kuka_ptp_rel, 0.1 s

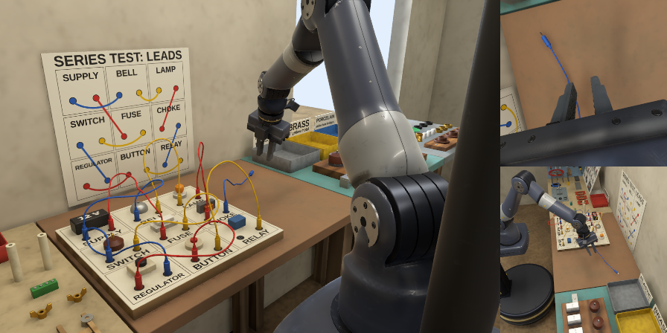R joints 28 45 71 -2 42 -128, 594 -292 126, 31 -19 -93, -94 -22 -27, 24. Torso joints 476. Base. Camera -123 463 467, 67 -65 -34, -70 -72 0

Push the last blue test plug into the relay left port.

PTP_REL {A1 -1.05, A2 2.82, A3 -2.15, A4 -7.56, A5 -3.45, A6 -0.96}
